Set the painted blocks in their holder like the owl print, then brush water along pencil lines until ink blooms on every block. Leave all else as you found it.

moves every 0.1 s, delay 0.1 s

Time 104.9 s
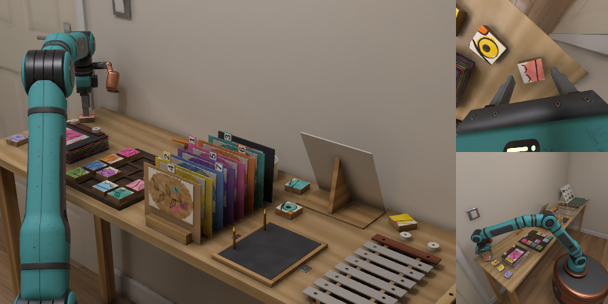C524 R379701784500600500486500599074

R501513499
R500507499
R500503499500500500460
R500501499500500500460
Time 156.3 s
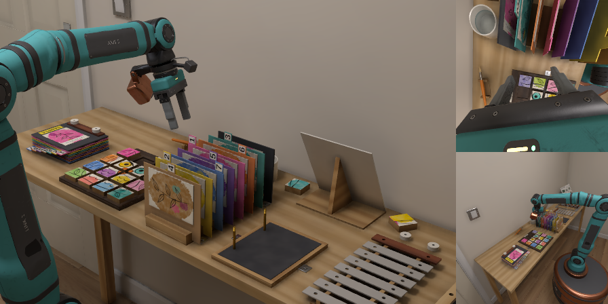C524 R470660653525596485462496408074

R544476477499546501500
R545477477499545501500
R545479477500545501500
R545480477500545501500
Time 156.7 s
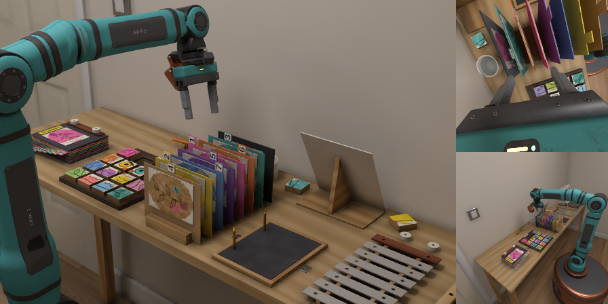C524 R484652646513596474421494439074

R546482477501545501500
R547483477500544501500
R548484477500544500500
R549485478500543500500
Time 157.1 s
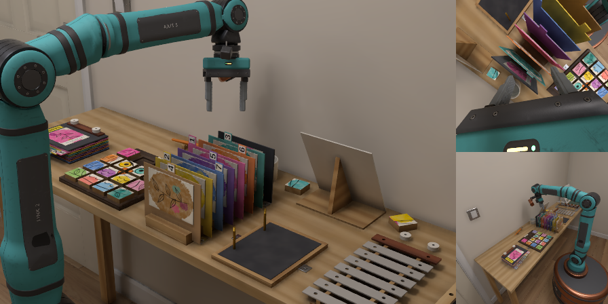C524 R500647639497596473401493485074

R550486479500543500500
R551486480501543500500
R553487481500543500500
R554487483500542500500
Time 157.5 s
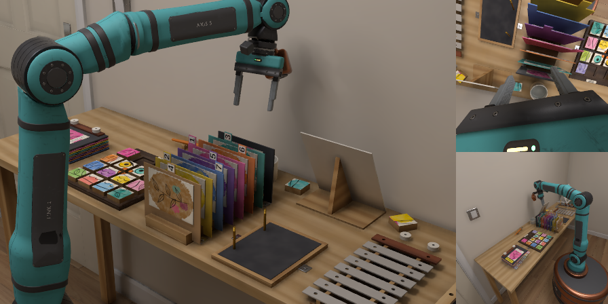C524 R516642633484596478406492534074

R554488484500542500500
R555489484500541500500
R556490484500542500500
R556492485500542500500
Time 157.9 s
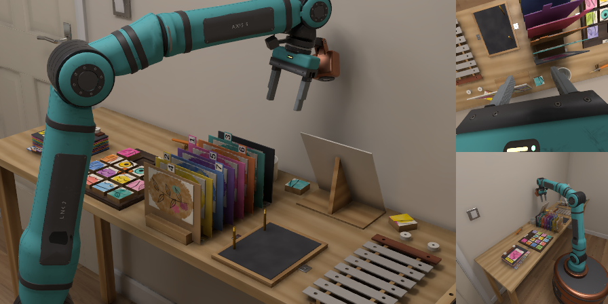C524 R535639627476596488432492573074

R557494485500542500500
R556496485500542500500
R556499484500542501500
R556502483499542501500
